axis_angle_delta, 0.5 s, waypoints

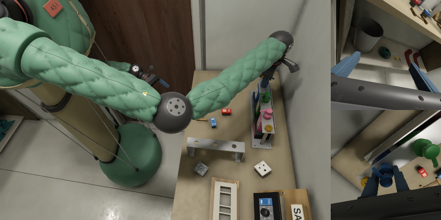R 911 -23 958, -2 1 -100, -49 -87 0, 31. L 397 130 756, 79 -43 -44, -31 -89 33, 110. Base. Camera 640 -683 1693, -19 57 -80, 98 8 -17

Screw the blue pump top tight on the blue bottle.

right position: 0.0 0.0 0.2; rotation: 0.03 -0.01 1.00 59.1; gripper: 7.5
left position: 0.0 0.0 0.0; rotation: 0.98 -0.05 -0.21 0.1
base: 0.0 0.0 0.0
